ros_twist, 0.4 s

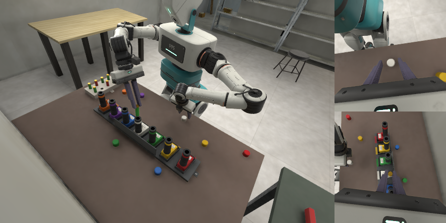R 501 188 233, 0 42 -91, 100 0 -1, 16. L 208 246 54, -41 -11 -91, -24 97 -1, 57. Base. Camera 779 674 747, -50 -51 -70, -77 63 9

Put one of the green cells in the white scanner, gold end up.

right_twist: {linear: {x: 0.001, y: 0.015, z: -0.008}, angular: {x: 0.01, y: 0.01, z: -0.02}}
right_gripper: {position: 0.000}
left_twist: {linear: {x: 0.000, y: 0.000, z: 0.000}, angular: {x: 0.00, y: 0.00, z: 0.00}}
left_gripper: {position: 0.057}
cmd_vel: {linear: {x: 0.000, y: 0.000}, angular: {z: 0.000}}
